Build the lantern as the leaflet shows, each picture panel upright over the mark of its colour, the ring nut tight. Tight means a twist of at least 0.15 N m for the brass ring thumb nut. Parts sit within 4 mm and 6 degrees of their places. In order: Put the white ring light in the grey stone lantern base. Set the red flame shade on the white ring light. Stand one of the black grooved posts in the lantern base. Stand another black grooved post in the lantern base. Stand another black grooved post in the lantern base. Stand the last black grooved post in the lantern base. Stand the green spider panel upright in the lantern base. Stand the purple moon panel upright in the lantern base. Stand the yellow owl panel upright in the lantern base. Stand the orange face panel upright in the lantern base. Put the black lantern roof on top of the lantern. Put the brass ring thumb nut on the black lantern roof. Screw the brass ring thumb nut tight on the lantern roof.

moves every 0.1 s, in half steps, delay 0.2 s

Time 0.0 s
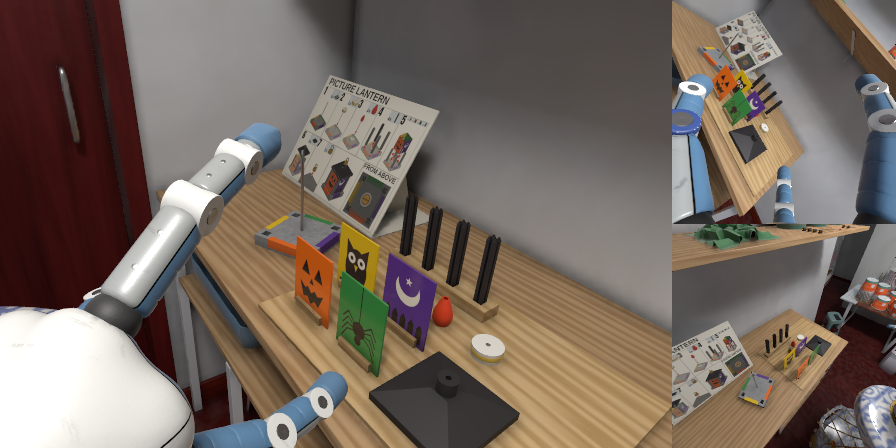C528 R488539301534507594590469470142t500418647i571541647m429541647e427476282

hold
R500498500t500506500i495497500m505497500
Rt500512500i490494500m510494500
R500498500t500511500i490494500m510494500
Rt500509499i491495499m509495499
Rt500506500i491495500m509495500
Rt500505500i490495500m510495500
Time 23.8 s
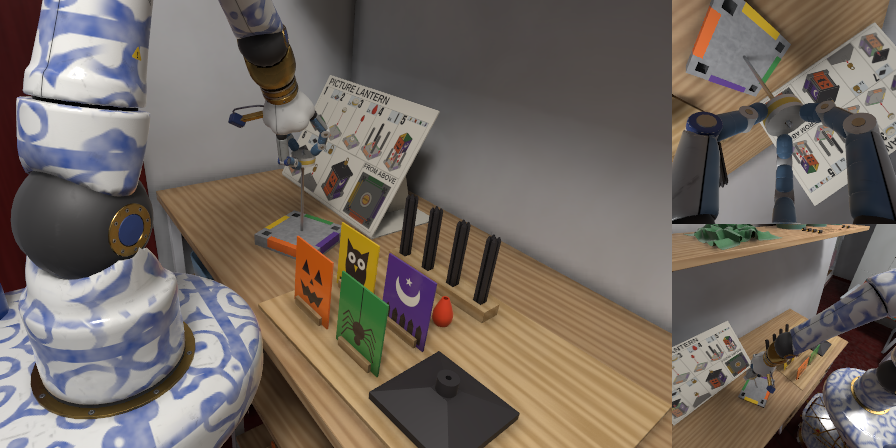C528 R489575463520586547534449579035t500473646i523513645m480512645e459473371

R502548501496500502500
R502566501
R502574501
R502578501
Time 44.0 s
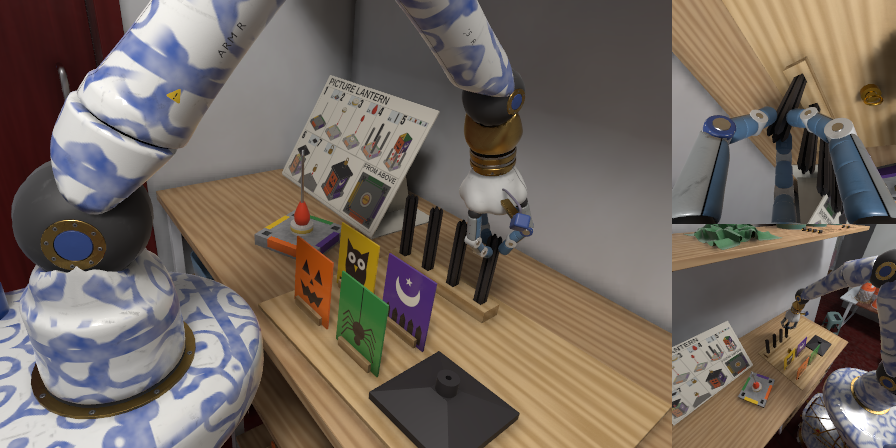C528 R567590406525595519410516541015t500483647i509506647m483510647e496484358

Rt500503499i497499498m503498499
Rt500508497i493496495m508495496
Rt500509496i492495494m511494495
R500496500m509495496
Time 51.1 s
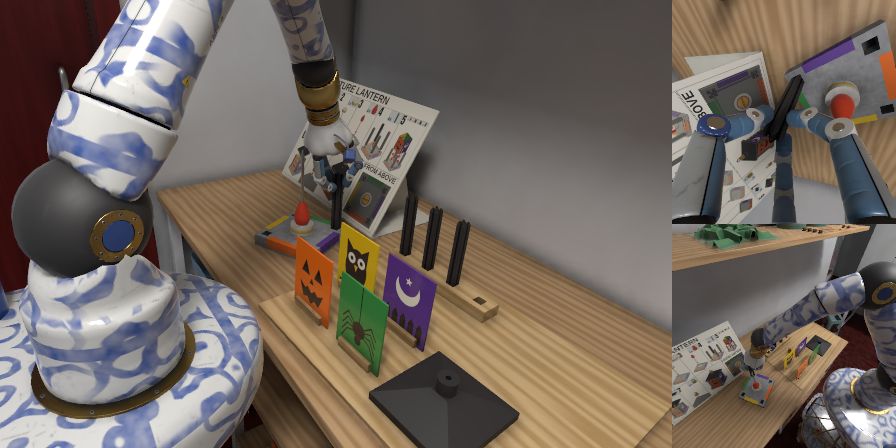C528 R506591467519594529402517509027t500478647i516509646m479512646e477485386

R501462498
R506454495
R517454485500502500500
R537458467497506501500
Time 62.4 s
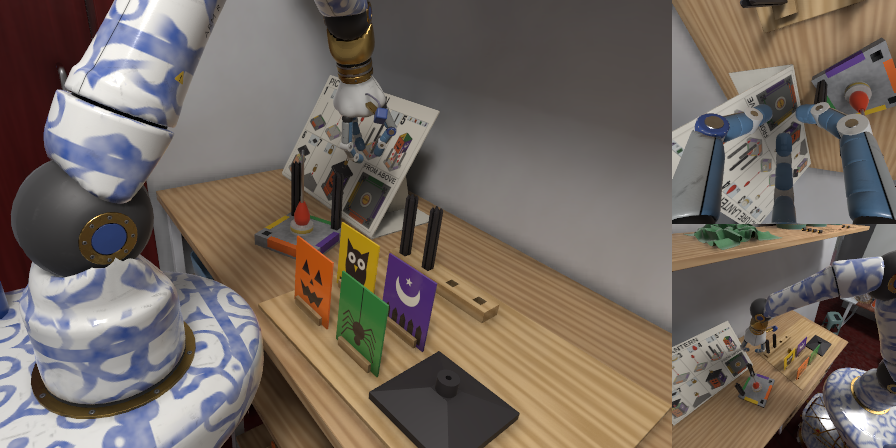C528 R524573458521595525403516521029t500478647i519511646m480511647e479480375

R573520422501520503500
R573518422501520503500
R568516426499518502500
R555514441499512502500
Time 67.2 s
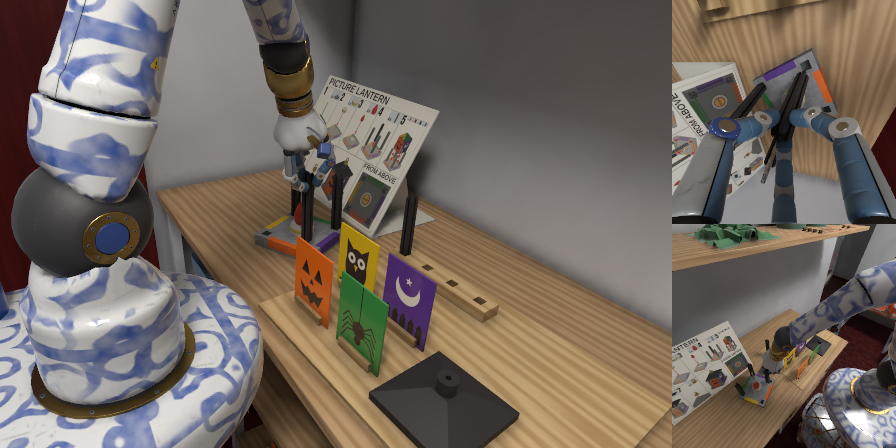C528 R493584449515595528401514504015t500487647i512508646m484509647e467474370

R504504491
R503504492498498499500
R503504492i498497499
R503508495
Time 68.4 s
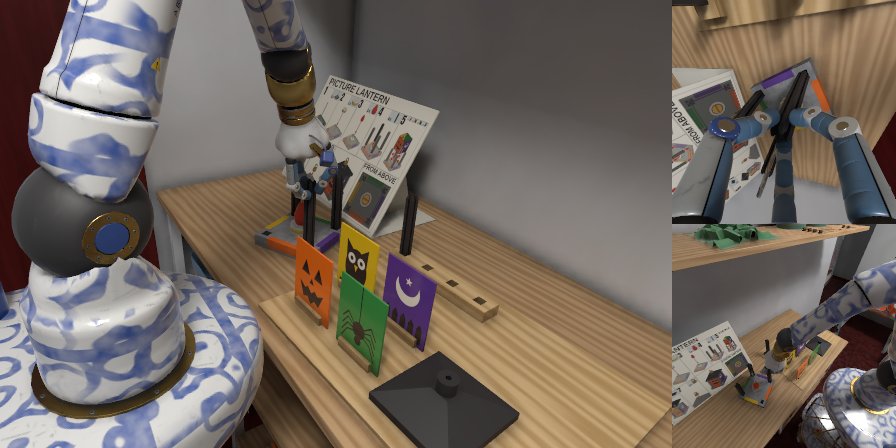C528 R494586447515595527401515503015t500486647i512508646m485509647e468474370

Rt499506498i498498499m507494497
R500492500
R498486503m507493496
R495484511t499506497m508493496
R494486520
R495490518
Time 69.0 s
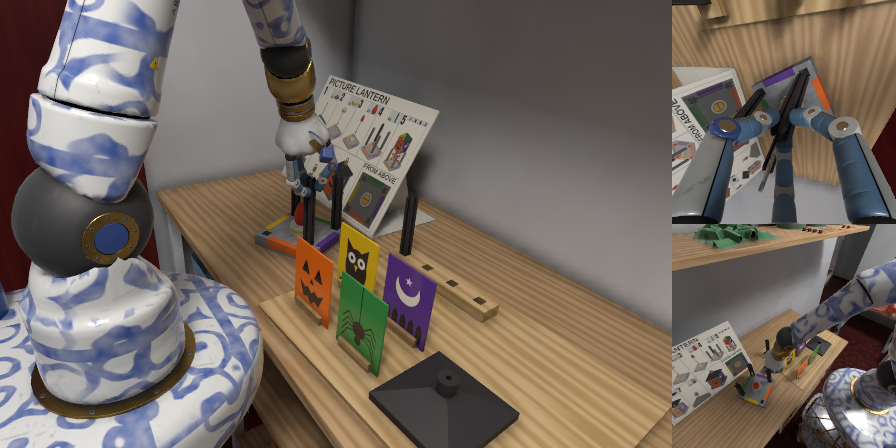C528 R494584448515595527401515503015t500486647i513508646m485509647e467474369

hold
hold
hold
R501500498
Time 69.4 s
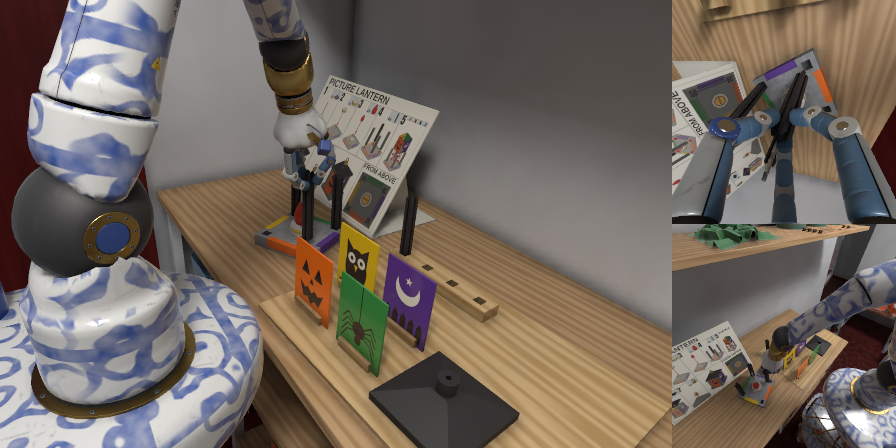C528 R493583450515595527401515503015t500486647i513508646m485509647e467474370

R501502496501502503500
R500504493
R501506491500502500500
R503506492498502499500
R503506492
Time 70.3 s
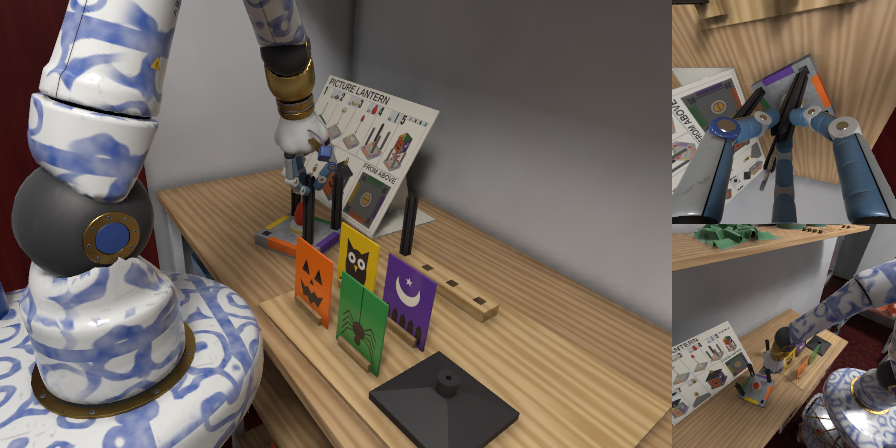C528 R494585447515595526401514505015t500486647i513508646m485509647e468474370

R501510498
R500512500
R500512500
R500510500
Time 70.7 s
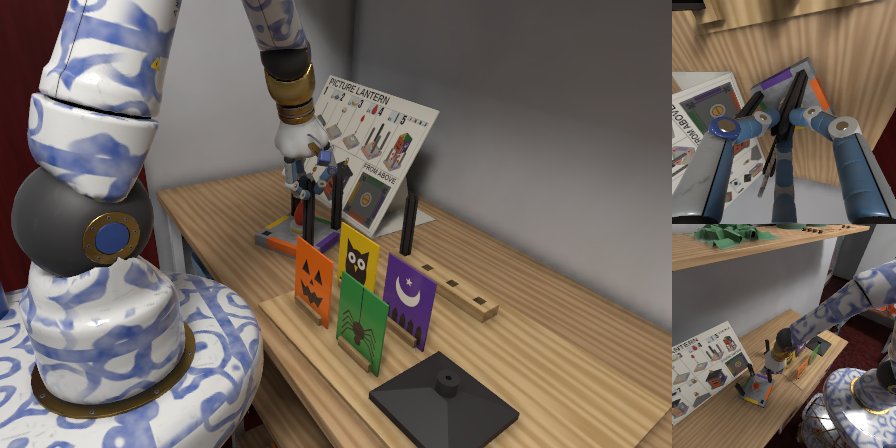C528 R494587447515595526401514506015t500487647i513507646m485509647e468474371

R500510500
R500512500
R500512500i497499499m507492496
R500510500
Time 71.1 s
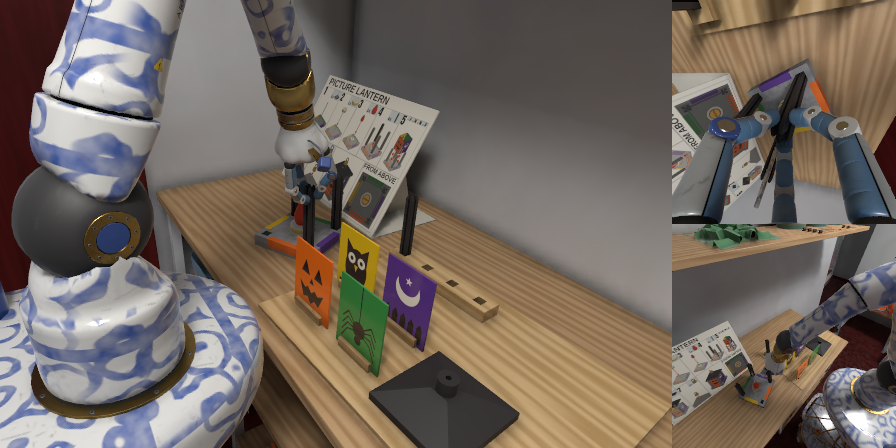C528 R494590447515595526401514506015t500487647i513507646m485509647e469475372

R500508500
R501506498
hold
R500500500t499507497i496498498m508493495
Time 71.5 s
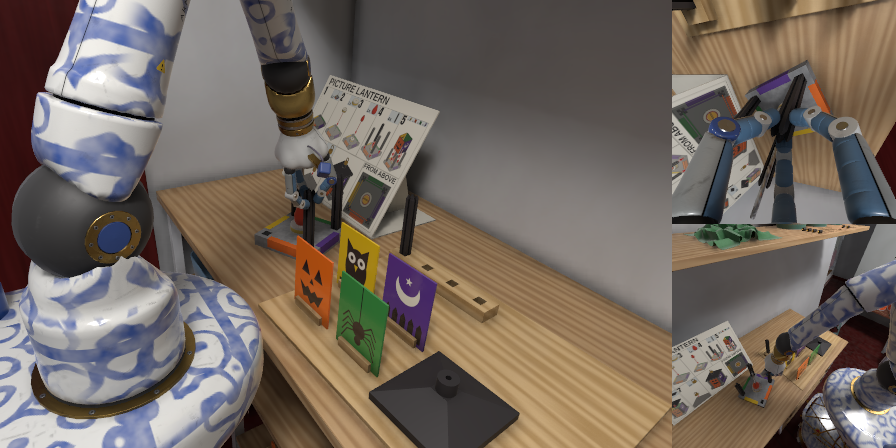C528 R494591447515595526401514506015t500487647i512508646m484509647e469476373

Rt499507497m509492495
Rt499507497
R500500500t499507497
Rt499507497
hold
Rt499506497i497498498m507494496
Rt500502499i499499499m503498498
R500498500t500499500i501500500m499500500
Rt500499500i501501500m499500500
Rt500498500i502501500m499500500
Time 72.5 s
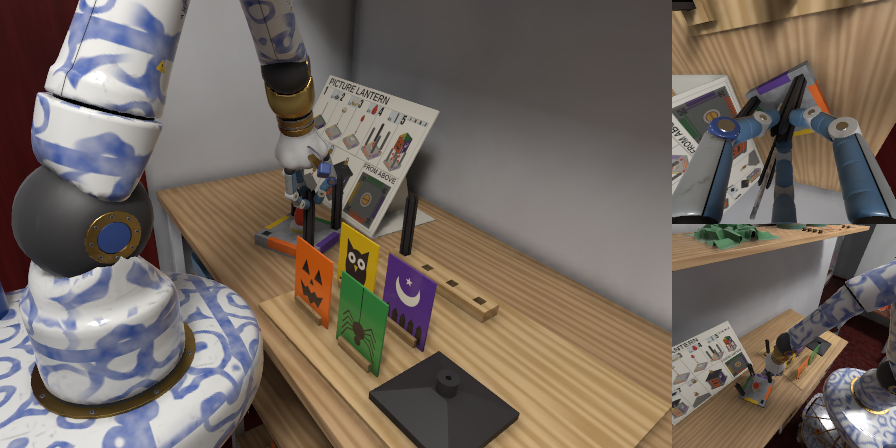C528 R494591447515595526401514506015t500486647i512508646m484510647e469476373

Rt500498500i502502500m498501500
Rt500494499i505503500m496502499
Rt500494499
Rm498501500
Rt500498500m501500500
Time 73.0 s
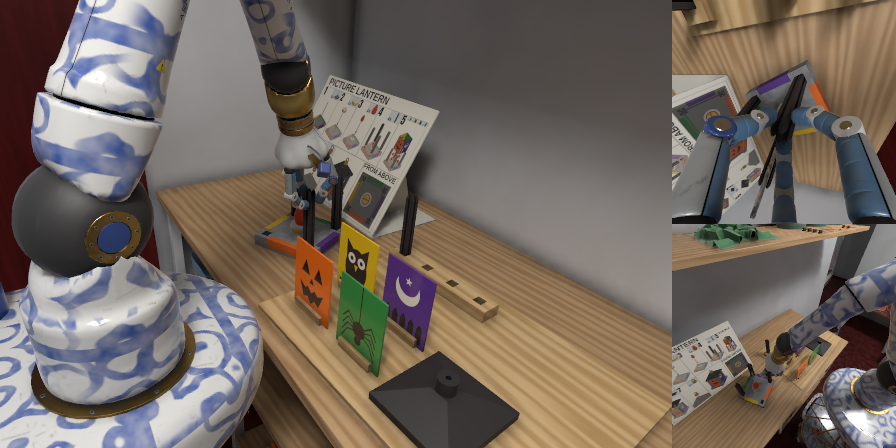C528 R494591447515595526401514506026t500480647i517511646m480512646e469476373

Rm501499500
Ri501500501
R500490500
R500474500
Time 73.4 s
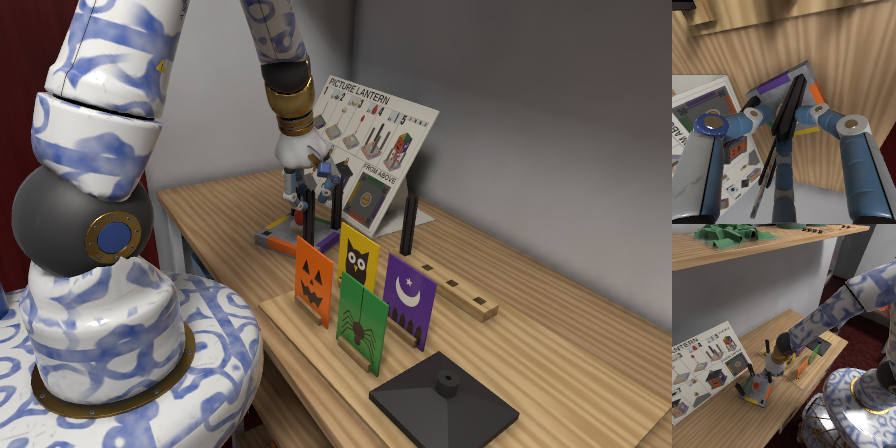C528 R494591447515595526401514506028t500478646i518511646m481511646e469476373

R504458498
R509452497500502500500
R528450498500506500500
R556450497501514503500
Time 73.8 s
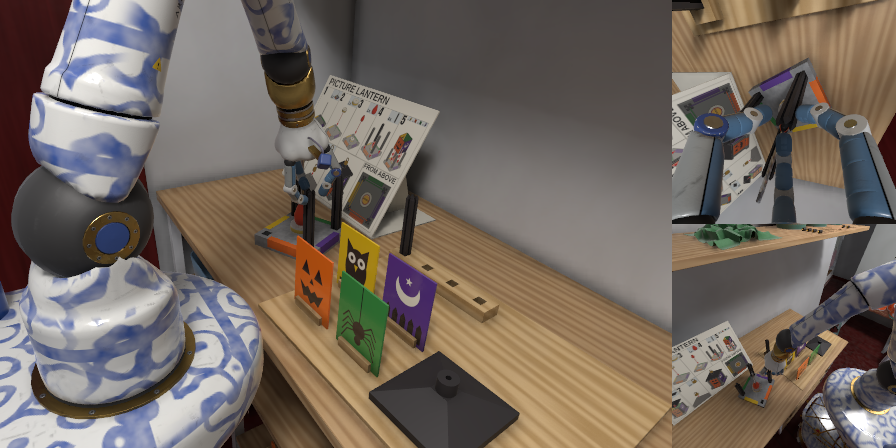C528 R495585446515595526401514506028t500478646i519511647m480511646e467473368

R582456494501522503500
R598466492501524503500
R603478491502524501500
R606492491502524501500
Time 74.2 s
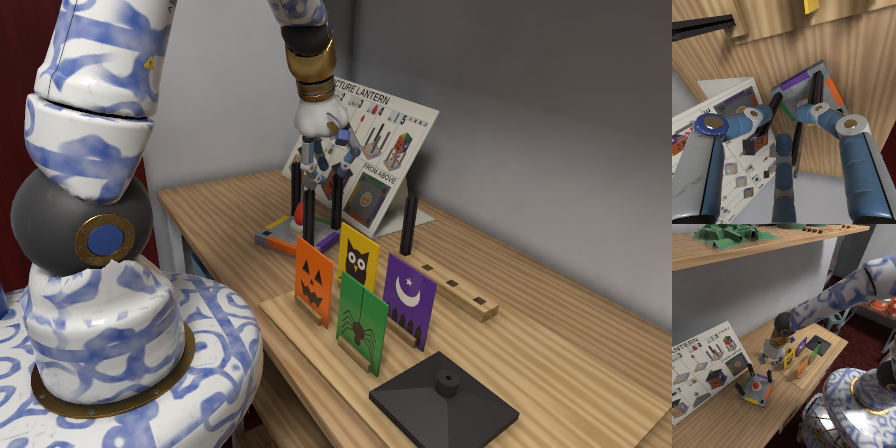C528 R508575445517595525402513518028t500478646i519511647m480511646e470473366

R606506491502524501500
R601520492503524499500
R588530493503522499500
R562532494503512499500
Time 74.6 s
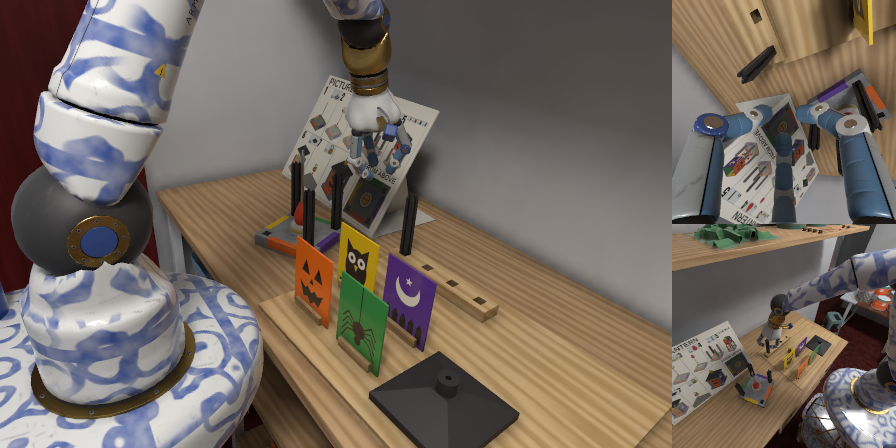C528 R529574443519595523407511534028t500478646i519511647m480511646e480478369

R537524496501506498500
R516512499501502498500
hold
hold
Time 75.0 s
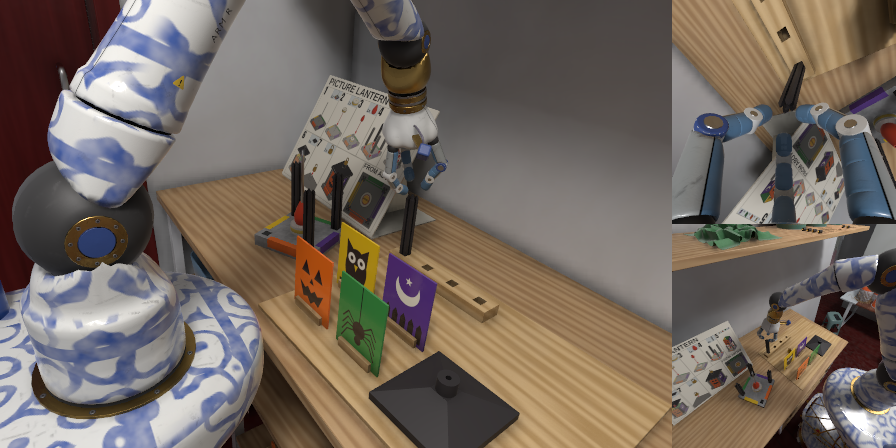C528 R541580442521595522410510542028t500478646i519511647m480511646e485482371

hold
R498514499
R498528499
R498538499
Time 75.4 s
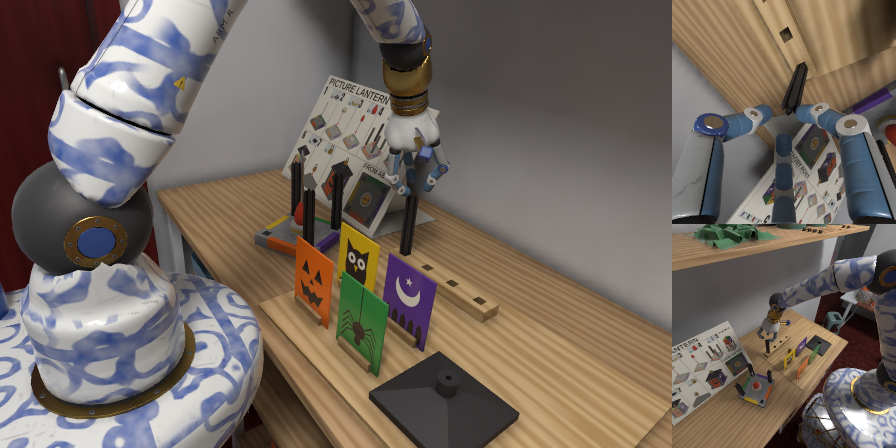C528 R541581442521595522410510542028t500478646i519511647m480511646e485482371

R498538499t500502500i497498500m502499500
R498532499t500505500i495497500m504498500
R500520500i495497500m504498500
R500510500t500505500i495497499m504498500
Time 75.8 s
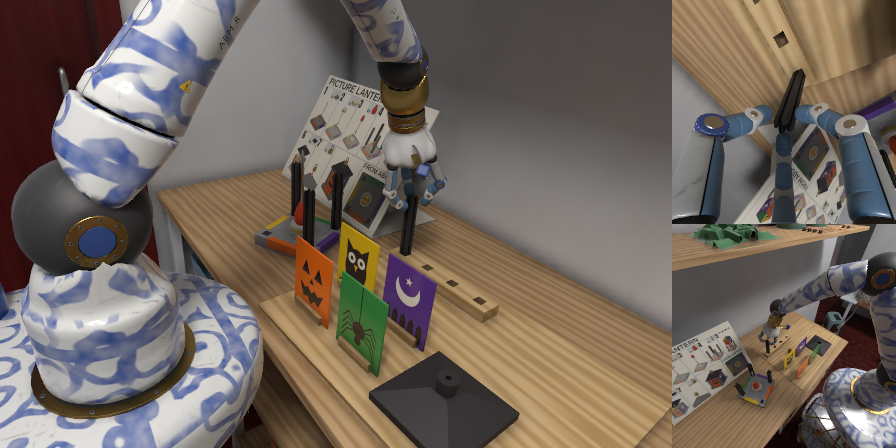C528 R541589442521595522410510542024t500480646i517510647m482510647e488484373

Rt500505500i495497499m504498500
Rt500505500i495497500m502499500
Rt500501499i499499499m502499499
Rt500504497i494496496m507495496
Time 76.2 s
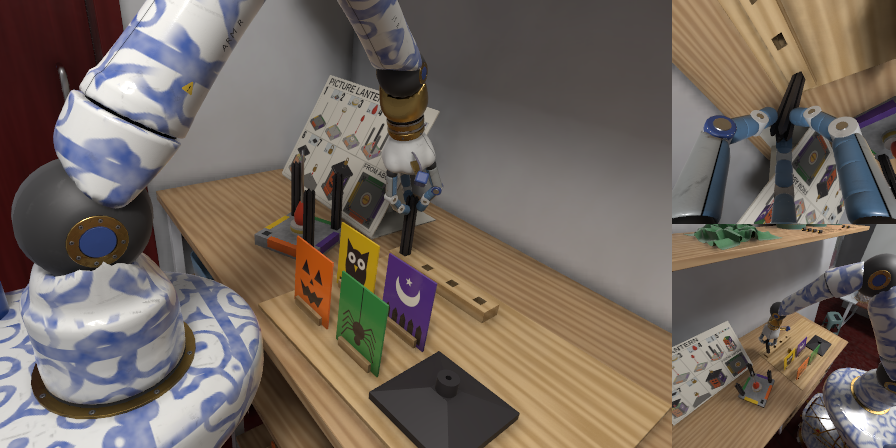C528 R541590442521595522410510542016t500484647i512508647m485509647e488484374

Rt500508495i490493493m513492493
R500496500t500510495i488493493m513492493
R500480500t500509496i490495494m511493494
R499460502t500508497i491496496m509494495
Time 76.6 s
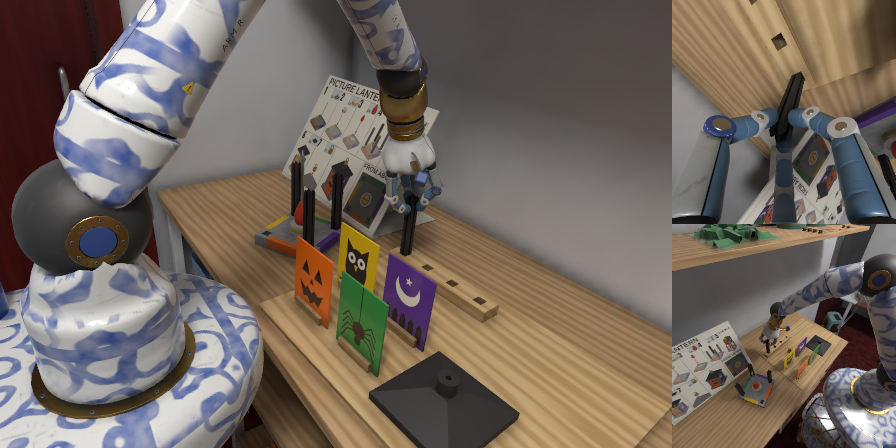C528 R541590442521595522410510542013t500485646i511506646m486508646e488484374

R496440502501498498500t500507497i492496496
R490430508498496499500i493496496m508494495
R468430519498492499500i493496496m508494496
R441442532499488502500t500506497
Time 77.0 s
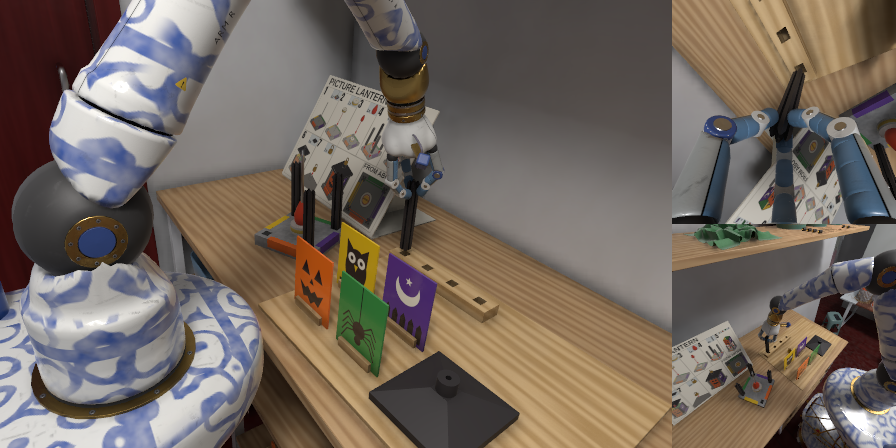C528 R540579443522595523409511541014t500485646i511507646m486508646e484481371

R419458539499486502500
R407472540500484500500
R398482534500484500500i494497497m508494496
R392486525499484502500
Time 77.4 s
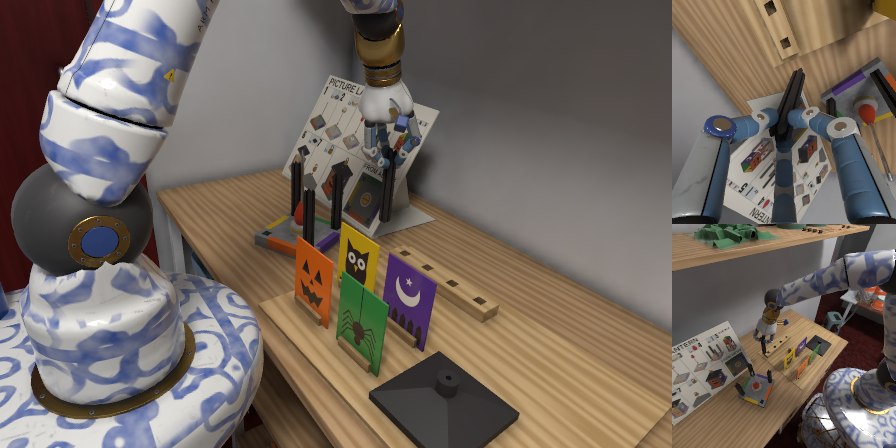C528 R525570450520595524406511532014t500485646i511507646m486508646e477477370

R393488518499484502500
R390490514502484501500
R390494511502484501500
R391500510499484502500
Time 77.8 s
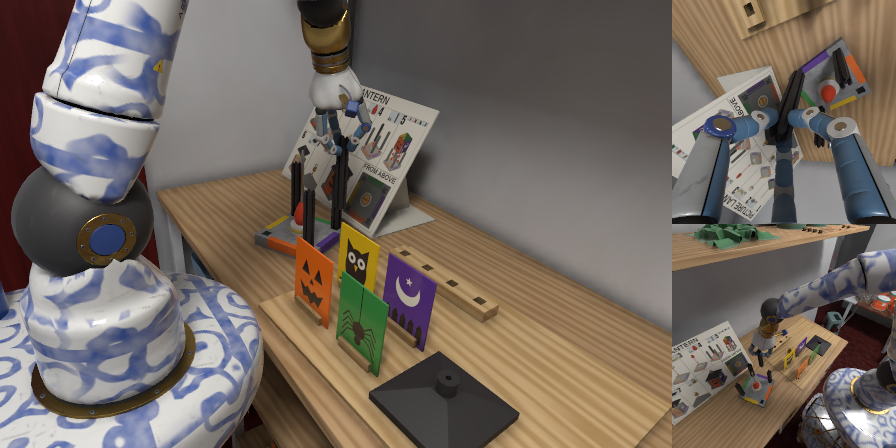C528 R502567455517595526403511521014t500485646i511507646m486508646e468474368

R396514513499484502500
R401528519499484502500
R416548530502484501500
R436562533502488501500
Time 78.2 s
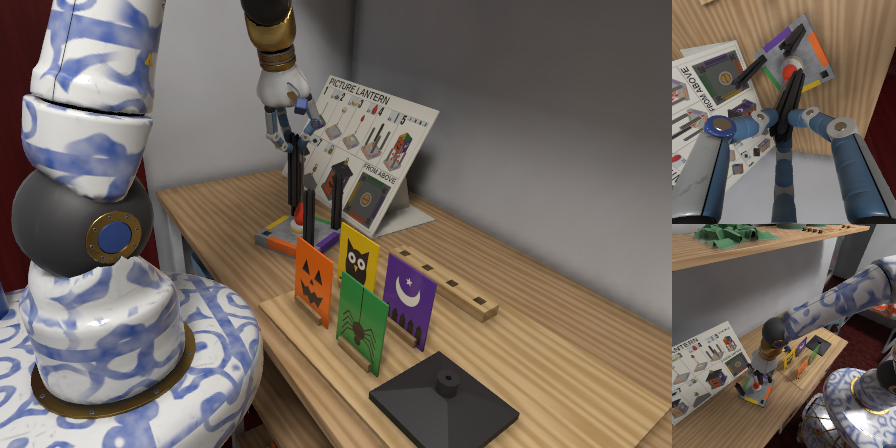C528 R480570458513595528401511510014t500485646i511507646m486508646e462473369

R461560524
R484550513500496500500
R495528504
R500510500
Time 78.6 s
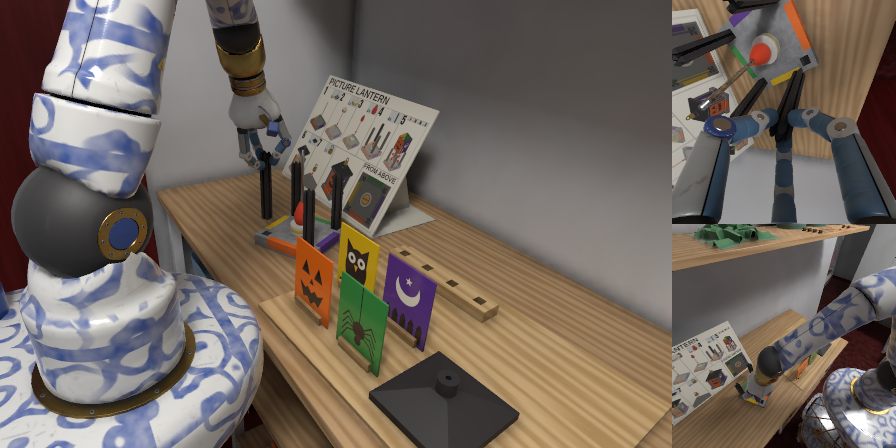C528 R471582463511595529401511504014t500485646i511507646m486508646e464476378

hold
hold
hold
hold
R501500498
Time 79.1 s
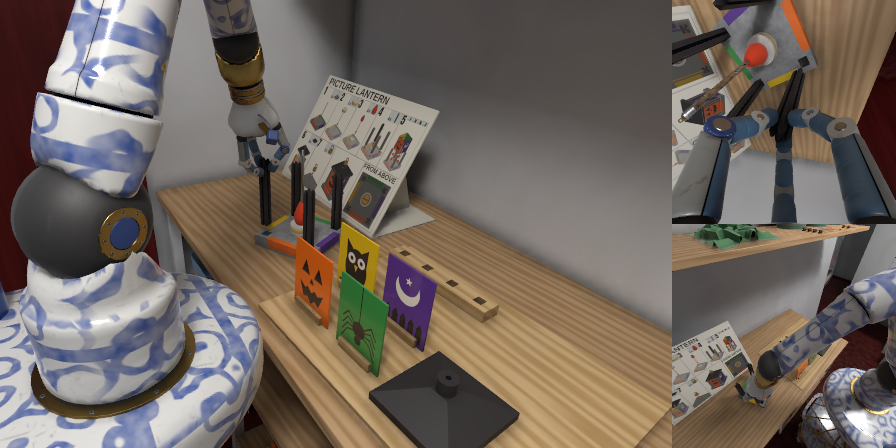C528 R471583463511595529401511503014t500485646i511507646m486508646e464477378

R502502494500502500500
R503504492499502502500
R503506492
R503506492
R501506491
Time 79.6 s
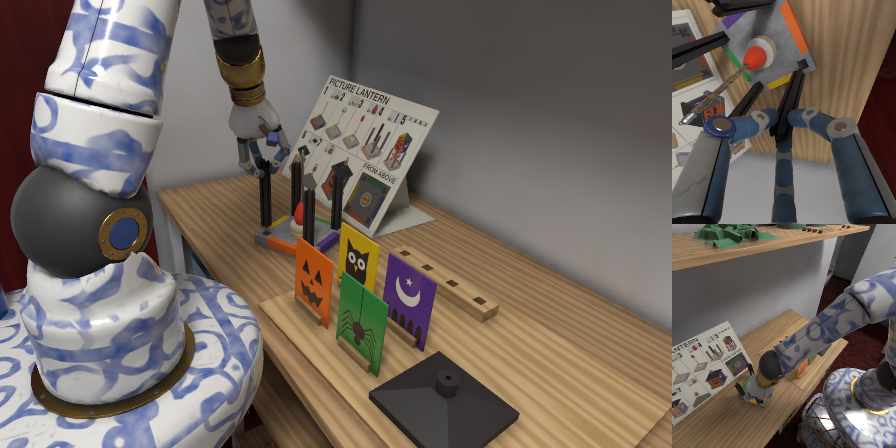C528 R471584462511595529401510504014t500485646i511507646m486508646e464477378

R501506491497502501500
R502506494m507493496
R501506496
R501508496
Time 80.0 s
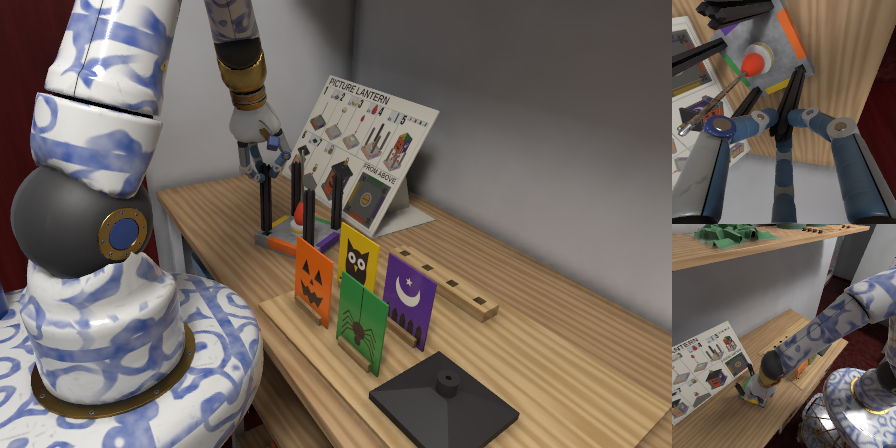C528 R472585461511596527401510505014t500485646i511507646m486508646e464477378

R501510498
R500512500
R500512500
R500510500
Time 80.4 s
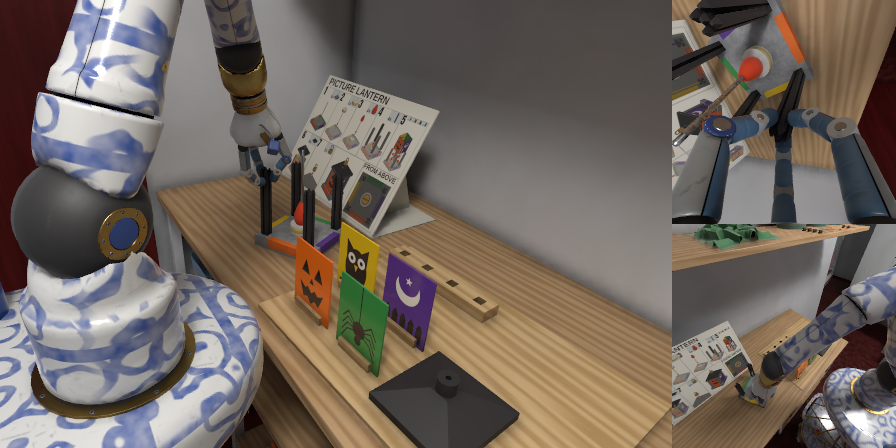C528 R472588460511596527401510505014t500485646i511507646m485508646e464477379

R500510500i495496498
R500510500
R500512500
R500512500
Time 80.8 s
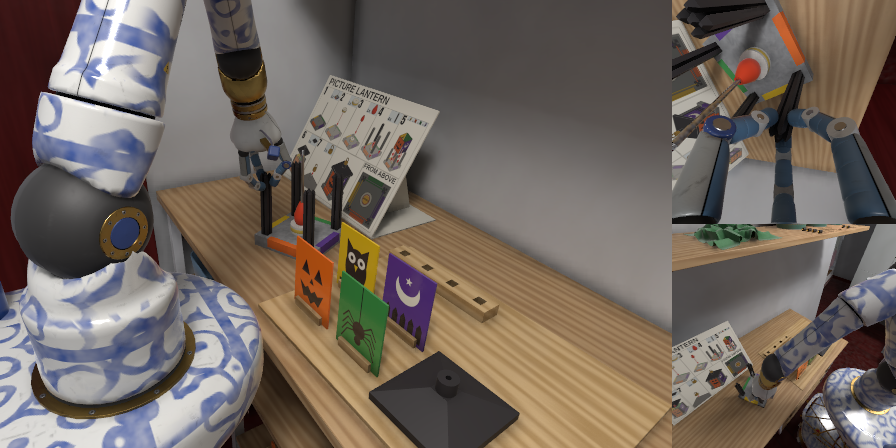C528 R472590460511596527401510505014t500484646i511506646m485508646e465478380

R498508499
R499504497
R501502498
hold
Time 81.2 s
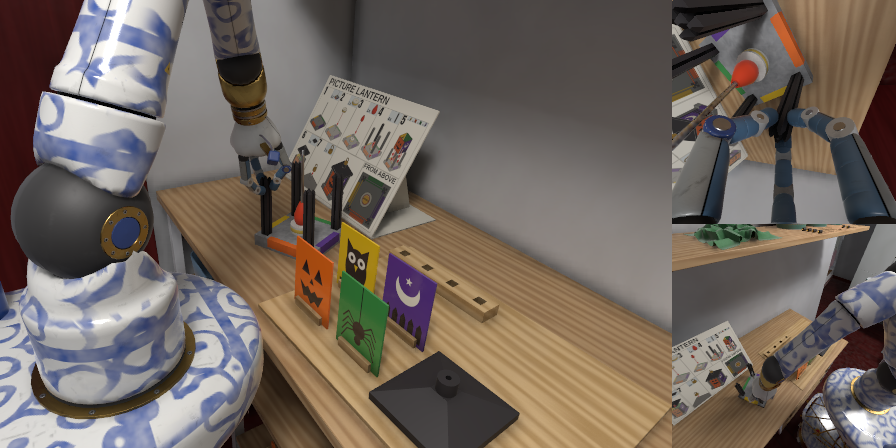C528 R471591460511596527401510505014t500484646i511506646m485508646e465478381

hold
Rt500503499i498498499m504497498
R500500500t500501500i499500500m501500500
Rt500499500i501501500m499500500
R500500500t500498500i502501500m499501500
Ri502501500m498501500
Rt500497500i503501500m498501500
Rt500496500i503502500m497502500
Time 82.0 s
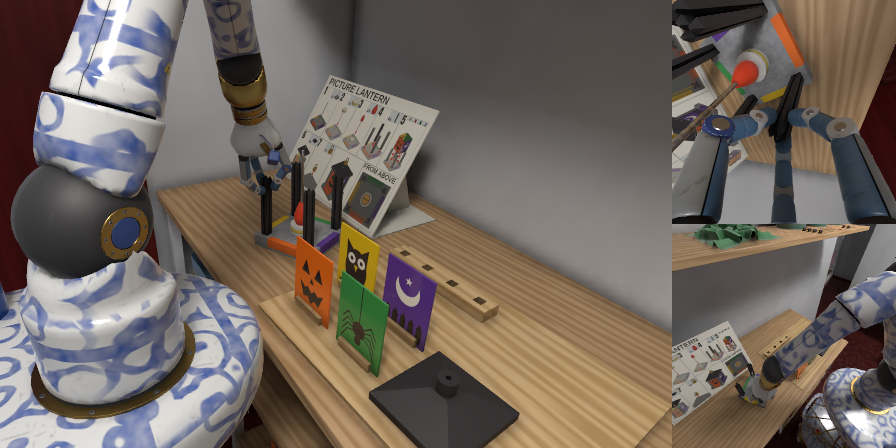C528 R472591460511596527401510505018t500482647i512507646m484509647e465478381

Rt500497500i506503500m498501500
Rm499501500
R500496500t500502500i502501500m501500500
R500480500t500502500
